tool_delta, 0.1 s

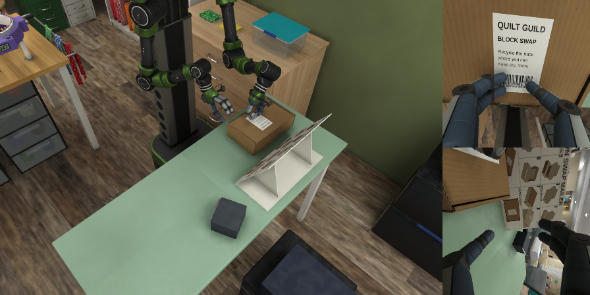R 45 1021 1045, 61 44 -66, 30 -90 -32, 70, tips 0 -44 145, 12 43 146, -12 43 146. L 188 1104 1140, -1 100 -1, -73 -2 -68, 30, tips 0 24 145, 12 -23 146, -12 -23 146. Base. Camera 1204, 2 77 64, 100 -2 0

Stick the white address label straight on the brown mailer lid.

R500500499500500500501t500500500i500500500m500500500 L499500503500500500499t500500500i500499500m500500500 B500500500
